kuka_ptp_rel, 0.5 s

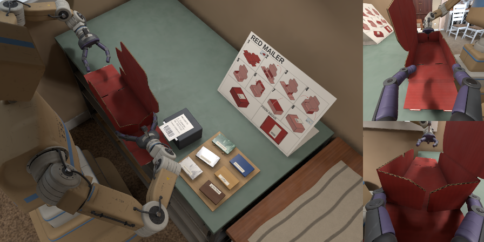R joints 48 41 -69 94 -32 28 129, 365 -35 795, -3 97 -24, 100 3 1, 126, tips 0 -79 142, 0 88 136. L joints 64 70 -76 84 -45 60 121, 387 285 854, 5 -95 -31, -100 -5 -1, 77, tips 0 71 146, 0 -23 148. Torso joints 386. Base. Camera 126 -764 1985, 29 45 -84, 84 -54 0

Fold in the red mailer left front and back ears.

R: PTP_REL {A1 -1.91, A2 2.25, A3 1.62, A4 1.21, A5 1.73, A6 -0.96, A7 0.82}
L: PTP_REL {A1 7.37, A2 -8.08, A3 -6.15, A4 -9.37, A5 -5.41, A6 2.94, A7 -4.87}
L: GRIP(76.5)
SET_base({forward -8.9, left -5.3, turn_left 2.63})
